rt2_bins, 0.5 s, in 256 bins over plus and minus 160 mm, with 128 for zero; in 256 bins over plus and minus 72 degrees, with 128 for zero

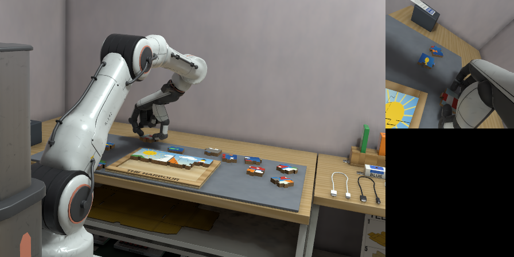R 736 87 37, 1 2 -100, 26 97 2, 22, tips 24 37 155, 24 98 157, 9 61 96, -14 57 86, -30 57 78. Base. Camera -592 -445 434, 93 27 -24, 29 -95 8

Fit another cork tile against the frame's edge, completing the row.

0 105 90 137 128 128 67 243 128 128 128 128 128 128 128 129 124 127 129 125 128 129 125 128 128 128
